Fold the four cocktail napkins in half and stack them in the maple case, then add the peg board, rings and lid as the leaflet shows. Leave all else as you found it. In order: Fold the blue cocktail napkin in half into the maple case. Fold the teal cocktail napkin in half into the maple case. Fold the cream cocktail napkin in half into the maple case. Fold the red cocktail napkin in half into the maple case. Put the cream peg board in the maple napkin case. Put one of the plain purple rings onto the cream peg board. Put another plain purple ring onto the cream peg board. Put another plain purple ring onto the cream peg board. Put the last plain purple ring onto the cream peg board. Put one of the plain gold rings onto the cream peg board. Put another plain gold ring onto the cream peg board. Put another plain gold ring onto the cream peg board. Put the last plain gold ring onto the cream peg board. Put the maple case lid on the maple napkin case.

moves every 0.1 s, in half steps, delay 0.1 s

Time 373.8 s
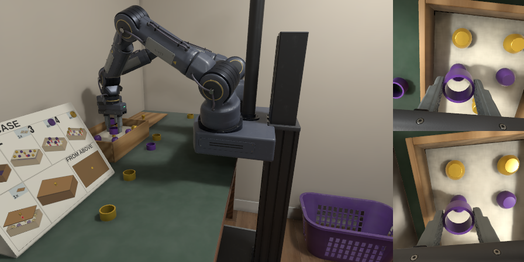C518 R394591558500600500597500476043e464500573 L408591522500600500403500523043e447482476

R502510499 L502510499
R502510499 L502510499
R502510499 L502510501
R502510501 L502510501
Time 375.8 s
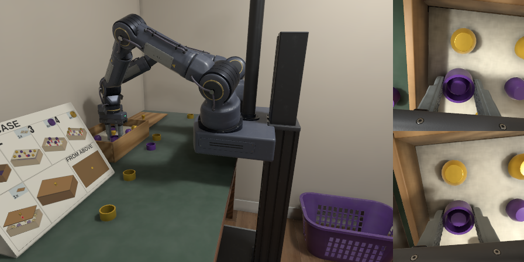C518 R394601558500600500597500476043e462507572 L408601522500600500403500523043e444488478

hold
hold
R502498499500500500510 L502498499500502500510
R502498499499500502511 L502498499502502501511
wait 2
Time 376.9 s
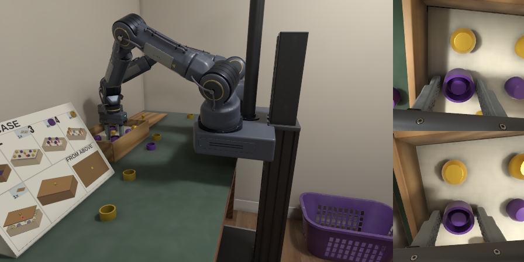C518 R394601558500600500597500476054e462506573 L408601522500600501403500523054e444488478

R502478499 L502480501
R504474499 L502474499
R504470499 L502468499
R502460499 L502460499
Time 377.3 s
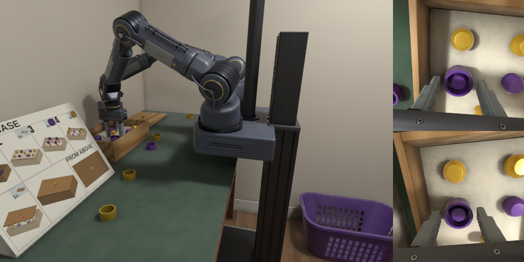C518 R394597558500600500597500476054e463504573 L408597522500600501403500523054e445486477

R501454498 L500454500
R502464499 L502468501
L502486501
R502498501
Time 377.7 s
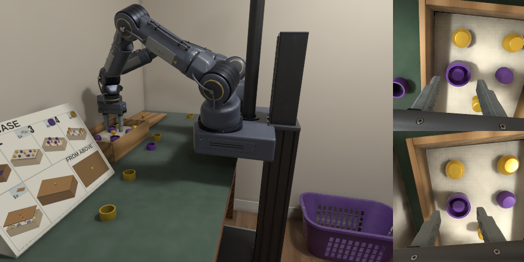C518 R394590558500600500597500476054e464499573 L408590522500600501403499523054e447482475

hold
R504498501 L502498499
R512488510 L505492497
R523478521500500500503 L507484496498500499503
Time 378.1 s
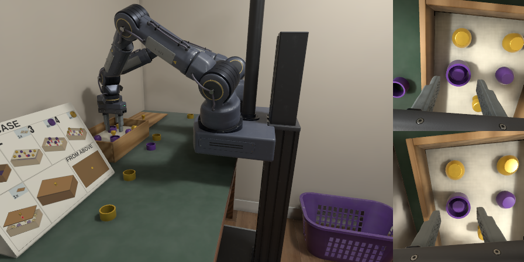C518 R394590558500600500597500477054e464499573 L408590522500600501403500523054e448482475

R544472537500502500500 L514478496
R559472550501504498500 L518478495
R569478559501510498500 L524484496
R571488559500514500500 L526490497
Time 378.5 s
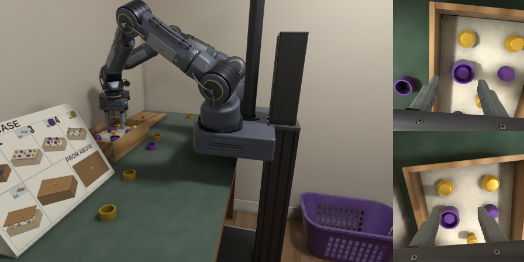C518 R403585566500600500597500475057e470490580 L411586522500600500403500523057e449479474

R574492564500516500500 L528496497
R574494562500514500500 L528496497
R574494562500516500500 L528496497
R575494560501516498503 L528496497500500500503
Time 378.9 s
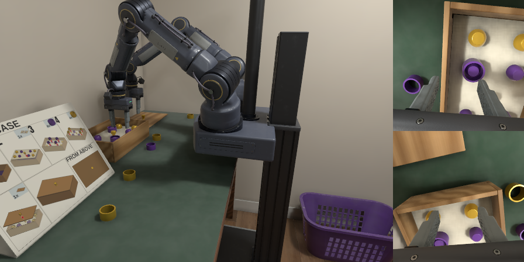C518 R418583579500600500593500464057e480480589 L416585521500600500403500523057e451475474

R573492560501516498500 L528496495
R573494560500514500500 L526496497
R575496560500514500500 L525498499
R575498560500516500504 L527500501500500500503
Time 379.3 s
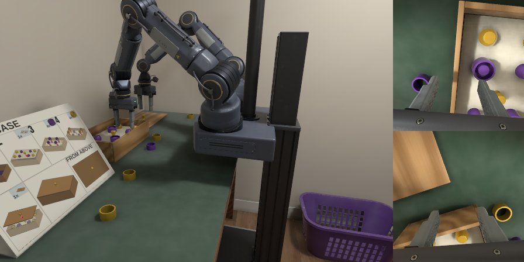C518 R432582591500600500589500454059e490472596 L421585521500600500403500523060e454473473

R574500556500518500500 L524500503
R578504557500518500500 L524500505
R576506556501518498500 L521500506
R576508556501518498500 L521502506
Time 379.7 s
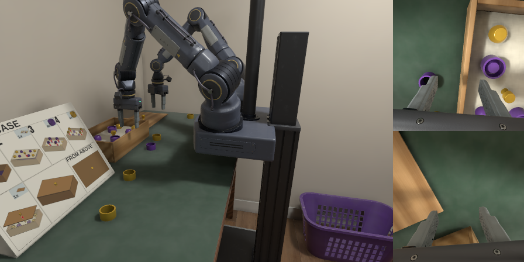C518 R448583604500600500582500443061e500467601 L426585522500600500403500523061e455471474

R576508556500520500500 L519502505
R578508555500520500503 L519504505
R576506554500518500500 L521504506
R576506554500518500500 L521504506500500500503
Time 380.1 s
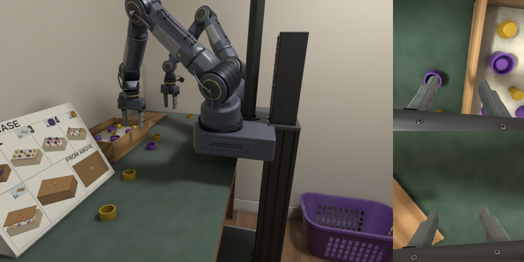C518 R463585615500600500574500433061e510465605 L430586523500600500403500523061e456470476

R576506554500520500500 L521502508
R578506557500520500500 L521502508
R578506557501518498500 L521502506
R578508555501518498500 L521502506
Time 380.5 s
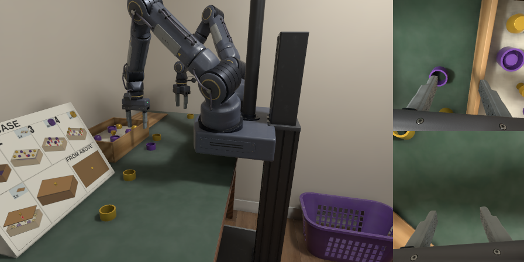C518 R479587627500600500564500423064e518463608 L434587525500600500403500523064e457470478

R576508554502518501500 L519502505
R576506554502520501500 L519502505
R574506554500518500500 L521502506
R574506554500518500503 L521504506
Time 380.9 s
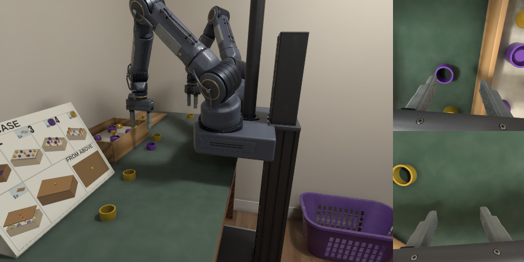C518 R494589639500600500553500415064e526464612 L438587527500600500403500523064e458469480

R576508556500518500500 L519504505
R574508556500518500500 L519506505
R574512556500518500500 L519510505
R571514557502516499500 L519514505
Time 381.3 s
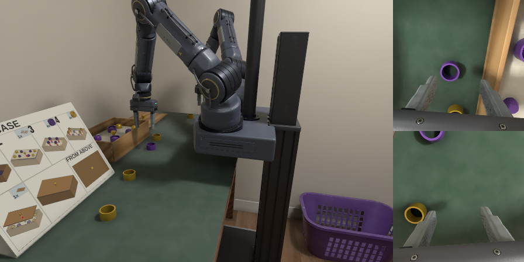C518 R509591651500600499542499409067e533466615 L442589528500600500403500523064e459469482

R569518559502514499500 L517518507
R568522561500514500500 L515522506
R567524558500514500500 L515526506
R564526555500512500500 L513530506
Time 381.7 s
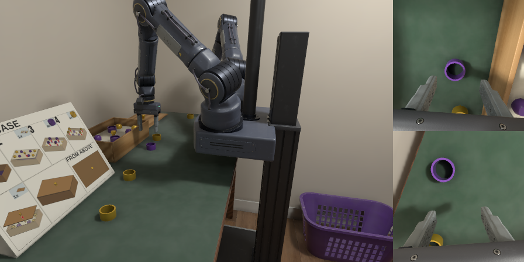C518 R523595663500600499532499405067e539471621 L445593530500600500403500523064e460470486

R550528545502508501500 L510536503
R538532534 L506542500
R525528522 L504538499
R516520511500502500500 L502530499
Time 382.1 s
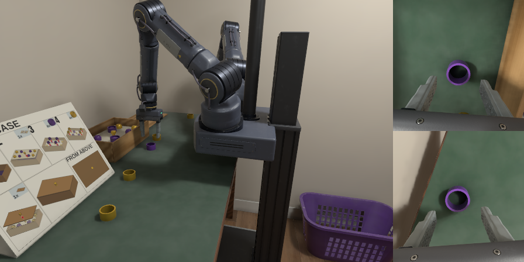C518 R533601672500600500527500404067e543478627 L446601531500600500403500523064e458475491

R506508502
L501504498
R501498498
hold
hold
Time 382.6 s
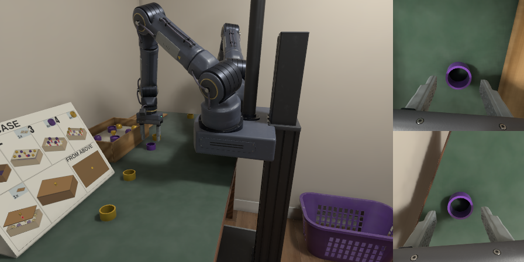C518 R534604673500600500527500404067e544481628 L446604531500600500403500523064e457477493

R502502494 L502502499
R502506492502500499500 L502508499
R502510492 L501510498
R501510496 L501510498
R502510499 L501510498
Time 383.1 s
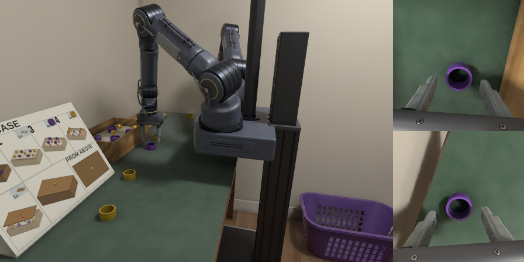C518 R534605672501600501527501404067e543481629 L447605531500600500403500523064e457478494

R502510501 L502512499
R502510499 L502510499
R501510498 L501510496
R501510498 L501510496
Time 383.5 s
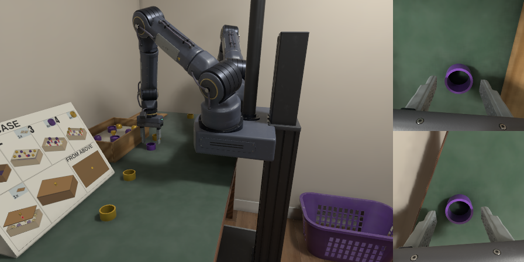C518 R534607673501600501527500404067e543483630 L447608531500600500403500523064e456480495

R501510498 L501512498
R502508499 L501510498
R502510499 L501510498
R501510498 L501510498
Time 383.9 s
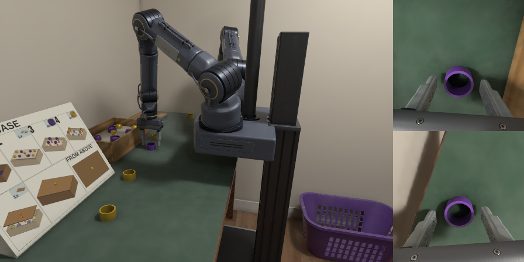C518 R534610673501600501527500404067e543485631 L447610531500600500403500523064e456482496

R501510496 L501512498
R501508498 L501510498
R502506499 L502506499
R501504498 L502504499
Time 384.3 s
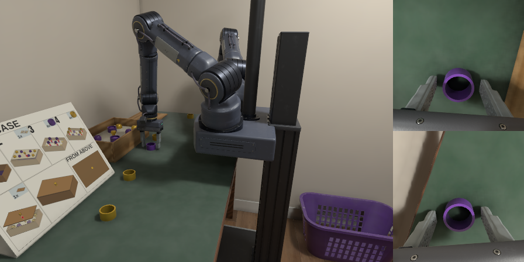C518 R534612672501600501527500404067e543487632 L446612531500600500403500523064e455484497

hold
hold
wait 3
L501498496
hold
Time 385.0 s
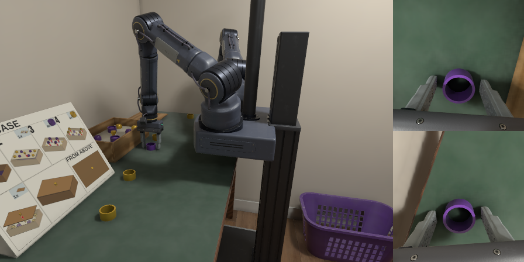C518 R534613673501600501527500404067e543487632 L447613531500600500403500523064e455484498

hold
hold
R502498499499500502495 L501498498502500501495
R503496497498500501500 L500498500
hold
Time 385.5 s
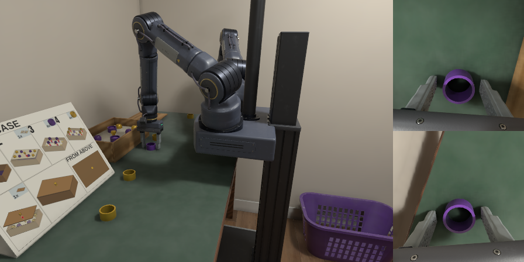C518 R534613673500600501527500404067e543487632 L446613531500600500403500523064e455484498

hold
R501498498500500500495 L502500499500500500495
hold
R502498499500500500495 L502498499500500500495
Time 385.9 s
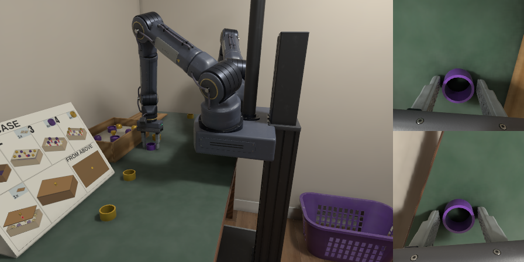C518 R534613672500600499527499404057e543487632 L446613531500600500403500523054e455484498

L501498498
R501498498502500501495 L501498498500500500497
hold
R501498498
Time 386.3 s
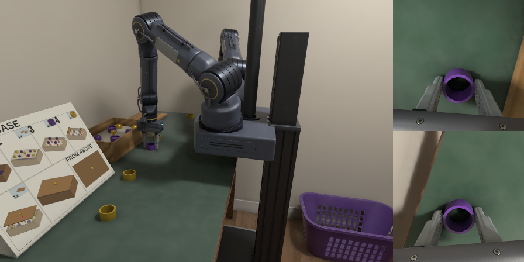C518 R534613672500600500527500404047e543487632 L446613531500600500403500523046e455484498

hold
R502498499500500500495 L501500498502500501495
hold
R501498498500500500495 L501500496500500500495
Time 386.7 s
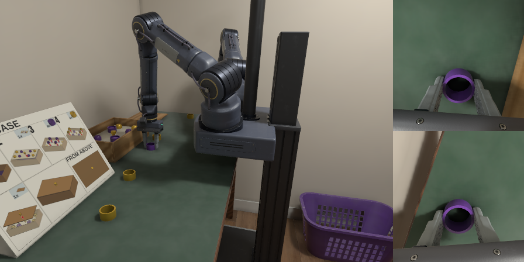C518 R534613672500600500527500404043e543487632 L446613531500600500403500523043e455484497

R501498498
hold
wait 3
R501482498 L502484499
R501464496 L502464499
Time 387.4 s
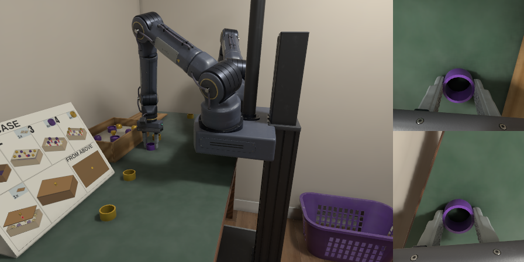C518 R534613672500600500527500404042e543487632 L446613531500600500403500523042e455484497

R494442490 L501442498
R486434482499498502500 L500432494
R470436473499492502500 L496432493
R459444460500486500500 L494438492
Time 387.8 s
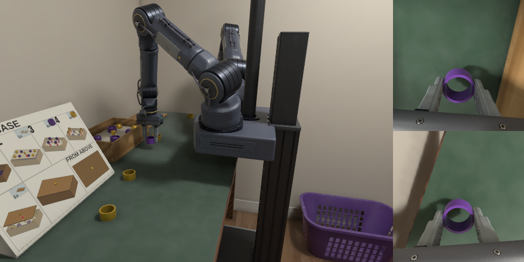C518 R533603671500600500527500404042e544480628 L446603531500600500403500523042e457477492

R449454451500482500500 L493446490
R445456445500480500500 L491448489
R443462445500480500500 L489454489
R441466442500482500500 L486460490
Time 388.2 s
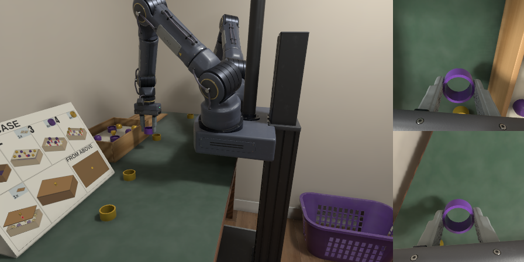C518 R523593662500600500538500408042e540470620 L445591529500600500403500523042e460470485

R442474440500482500500 L480472490
R441480438500482500500 L473480492
R439488435498482499500 L467490491
R437492435500482500500 L465496492
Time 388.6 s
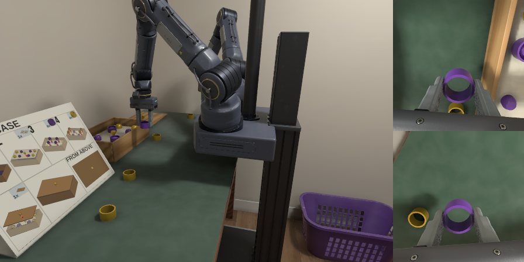C518 R511588650500600500550500413042e536464614 L440585528500600500403500523042e460467480

R439492437499482502500 L465498492
R437492435499482502500 L464498494
R439492435500482500500 L465496492
R438492433500482500500 L465496492
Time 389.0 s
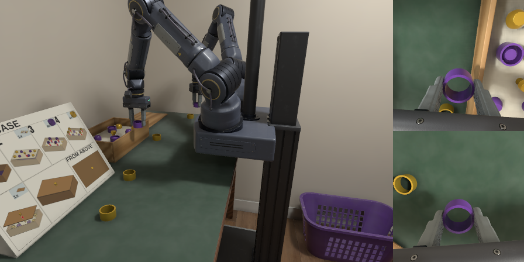C518 R498586638500600500560500420042e531462611 L433584527500600500403500523042e457469478

R439492435500482500500 L465496492
R439492435499482502500 L463498492
R439492435500482500500 L463498492
R440492433500482500500 L465498492
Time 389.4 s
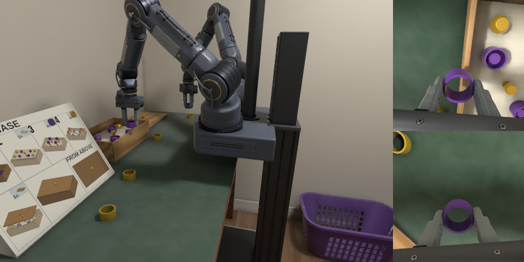C518 R485585625500600500570500429042e525461608 L425584526500600500403500523042e455472476

R437492435500482500500 L464496494
R439494435499482502500 L465496492
R439492437499482502500 L465496492
R439492435500482500500 L465498492
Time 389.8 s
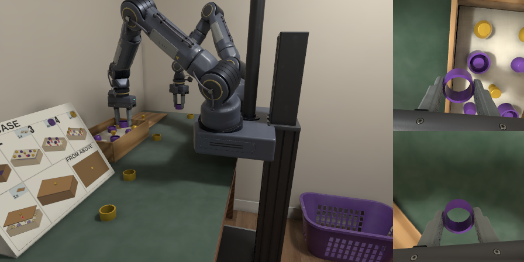C518 R472584612500600500579500438042e517461604 L418584524500600500403500523042e452474475

R437492435500482500500 L465498492
R438494433500482500500 L463496492
R440494433500482500500 L464496494
R439494435500484500500 L466498497
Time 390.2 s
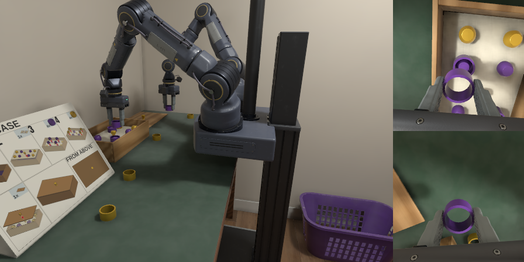C518 R459583599500600500586500449042e508462601 L410583523500600500403500523042e450478474

R441496436499486502500 L468500502
R441498436499488502500 L468500504
R442500434500488500500 L469500506
R441502436500488500500 L469500506
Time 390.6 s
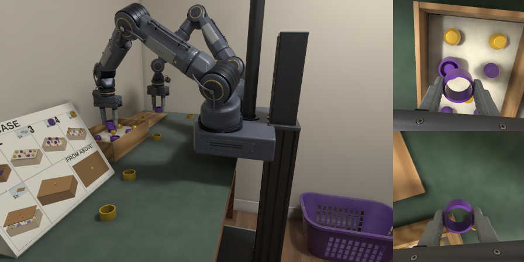C518 R447582586499600500591500458042e499465596 L403583523500600500403500523042e447482475

R443502436500488500500 L471502507
R442500434499488502500 L469500506
R442500434499488502500 L471502507
R441500436500488500500 L469502506
